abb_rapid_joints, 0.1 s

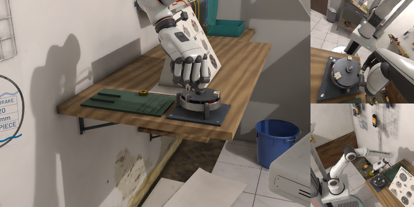R joints -4 33 84 -37 125 146, 530 40 87, -1 0 -100, -99 12 1, 5, tips 25 47 154, 25 83 157, 9 64 89, -14 61 80, -31 60 72. Torso joints 491. Base. Camera -137 880 473, 65 -67 -37, -72 -69 -1
MoveAbsJ [-4.1,32.8,84.0,-36.9,124.8,146.2], vmax, fine, tool0;
g_MoveTo 5.2;
Set_thumb [24.6,47.2,154.2];
Set_index [25.4,83.3,156.7];
Set_middle [8.9,64.0,88.5];
Set_ring [-14.1,60.6,79.8];
Set_little [-31.1,59.6,72.3];
Set_torso [491.2];
Set_base [0.0,0.0,0.0];

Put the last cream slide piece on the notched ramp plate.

MoveAbsJ [-4.0,32.8,84.3,-36.1,123.6,147.3], vmax, fine, tool0;
g_MoveTo 0.0;
Set_thumb [25.4,53.9,151.8];
Set_index [26.4,76.8,154.0];
Set_middle [8.9,63.4,88.8];
Set_ring [-14.3,61.0,79.5];
Set_little [-30.6,59.6,72.3];
